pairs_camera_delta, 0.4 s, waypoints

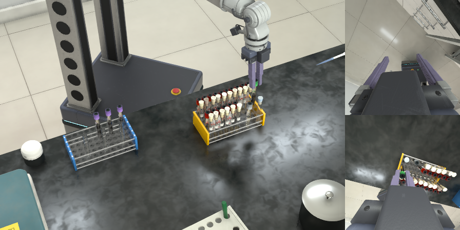R 252 -98 1664, 9 75 66, -81 44 -39, 15. L 592 -526 2067, 2 69 72, -36 68 -64, 80. Camera 1284, -2 -69 -72

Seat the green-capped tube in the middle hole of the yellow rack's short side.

R: position x=-1 y=+2 z=+2 grip=-15 | L: position x=+0 y=+1 z=+2
